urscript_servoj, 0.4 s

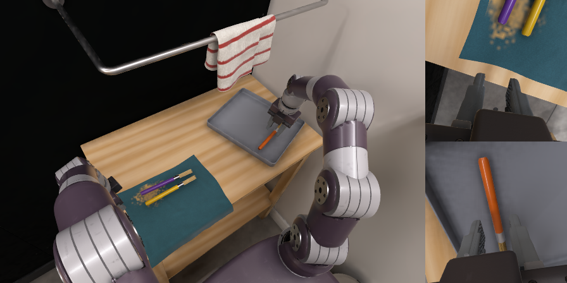R joints 38 17 34 77 5 49 -144, 418 -445 62, 9 2 -100, 97 24 9, 34. L joints 1 7 40 83 14 48 -91, 458 155 65, 4 -18 -98, -99 -16 -1, 30. Torso joints 635. Base. Camera 92 150 785, 45 -40 -80, -58 -81 8
servoj([0.6555, 0.2900, 0.5997, 1.3392, 0.0893, 0.8554, -2.5218]) # right
rq_move(163) # right
servoj([0.0160, 0.1276, 0.7048, 1.4519, 0.2402, 0.8340, -1.5862]) # left
rq_move(175) # left
set_torso([0.635])
set_base([0.000, 0.000, 0.0000])

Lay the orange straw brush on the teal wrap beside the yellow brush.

servoj([0.5913, 0.3500, 0.6203, 1.3305, 0.0014, 0.8371, -2.4171]) # right
rq_move(170) # right
